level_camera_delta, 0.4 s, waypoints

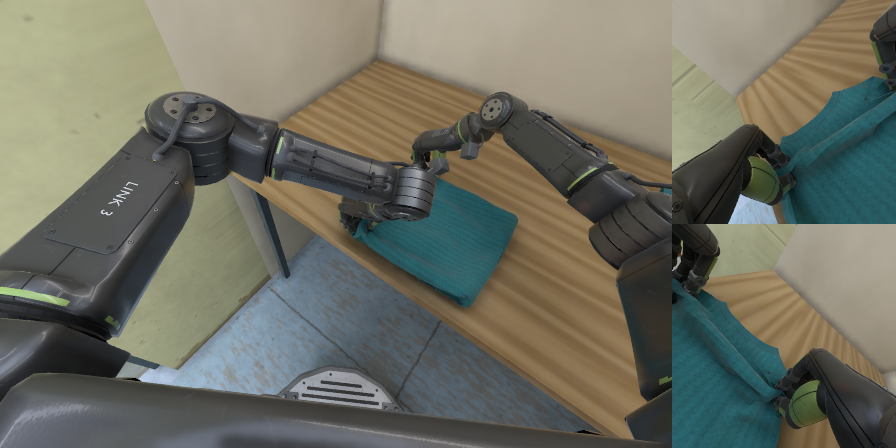R 214 497 513, 0 100 1, -83 -1 55, 0, tips 16 36 123, 22 50 126, 3 47 125, -13 47 121, -27 49 109. L 65 498 361, 8 100 3, 64 -3 -76, 2, tips 16 -32 124, 22 -50 125, 5 -48 126, -13 -48 122, -28 -49 109. Base. Head 6 54. Camera 536, 0 82 58, 100 0 0

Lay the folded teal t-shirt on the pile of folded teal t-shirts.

R501503499500501500501t505538479i496474486m503489493r500501500l500501500 L500503500500500500499t505457477i496526486m500513492r500501500l500500500 B500500500
